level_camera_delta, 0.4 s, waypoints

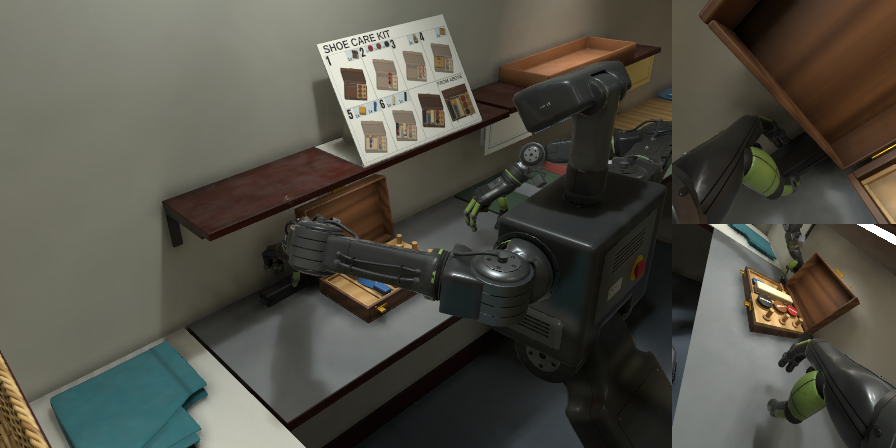R 354 825 1444, -10 100 -2, -99 -10 -8, 50, tips 15 14 124, 24 79 125, 7 79 125, -10 40 66, -22 38 59. L -182 852 1294, -8 99 10, 64 13 -76, 50, tips 15 -14 124, 24 -79 125, 7 -80 125, -10 -40 66, -21 -39 60. Base. Camera 913, -3 48 88, 100 6 0

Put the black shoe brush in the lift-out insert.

R499499499500500500501t500500500i500500500m500500500r500500500l500500500 L508511518492495502501t500501500i500500500m500500500r500500500l500500500 B500500500
